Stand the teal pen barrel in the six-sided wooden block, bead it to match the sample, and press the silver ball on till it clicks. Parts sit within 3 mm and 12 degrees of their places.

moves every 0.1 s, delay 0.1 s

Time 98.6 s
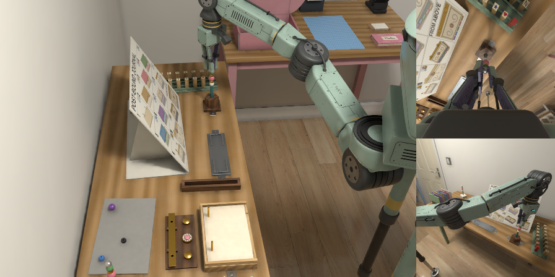C540 R503695578500600500578500563011e572660525

R500504500
hold
hold
hold
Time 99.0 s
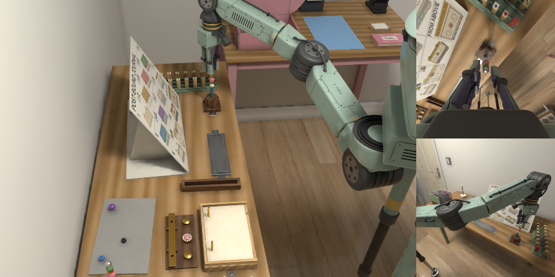C540 R503696578500600500578500563026e572660525

hold
R500498500500500500525
R500490500
R500479500
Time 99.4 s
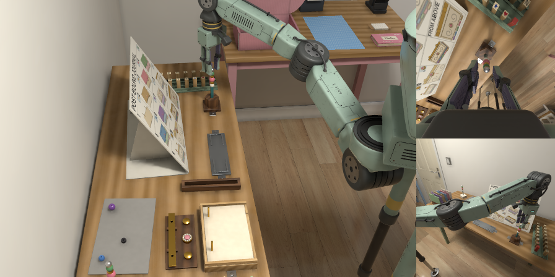C540 R503696578500600500578500563032e572660525

R500468500
R500461500
R500464500
R500473500
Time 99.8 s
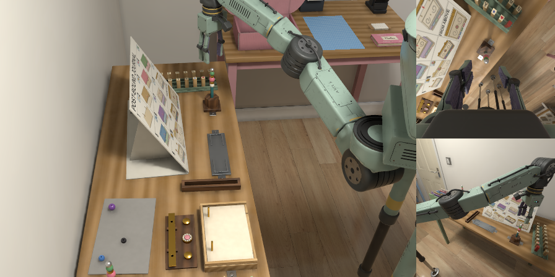C540 R503680578499600500578500563055e562652518

R500486500
R500496500
hold
hold
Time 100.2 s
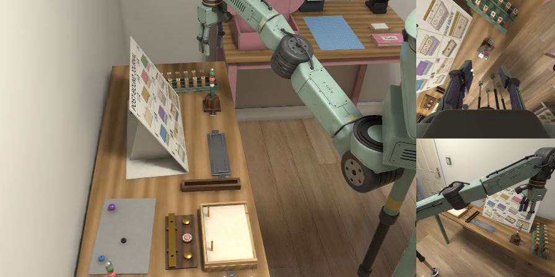C540 R503676578500600500578500563055e557650514

hold
hold
hold
hold
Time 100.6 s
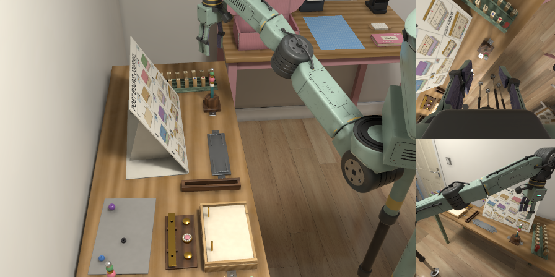C540 R503676578500600500578500563055e557651514

hold
hold
hold
hold
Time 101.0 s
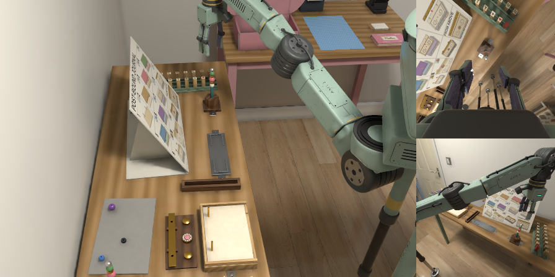C540 R503676578500600500578500563055e557651514

done
